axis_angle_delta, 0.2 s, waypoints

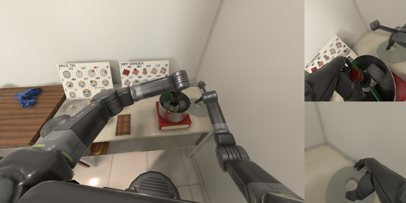R 659 -303 87, 39 24 -89, 51 -86 -1, 76, tips 15 1 125, 24 92 126, 6 92 126, -10 40 66, -22 39 60. L 535 -78 217, 0 0 -100, -100 -1 0, 23, tips 16 -20 106, 16 -73 108, 6 -45 63, -10 -43 56, -22 -42 51. Base. Head 7 47. Camera 73 7 661, 68 8 -73, 12 -99 0

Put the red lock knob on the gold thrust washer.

right position: 0.0 0.0 0.0; gripper: 7.6; thumb: 0.0 0.0 0.0; index: 0.0 0.0 0.0; middle: 0.0 0.0 0.0; ring: 0.0 0.0 0.0; little: 0.0 0.0 0.0
left position: 0.0 0.0 0.0; rotation: -0.04 0.00 -1.00 5.3; gripper: 0.8; thumb: 0.0 -0.7 -0.2; index: 0.1 0.8 -0.2; middle: 0.0 0.0 0.0; ring: 0.0 0.1 0.0; little: 0.0 0.0 0.0
base: 0.0 0.0 0.0
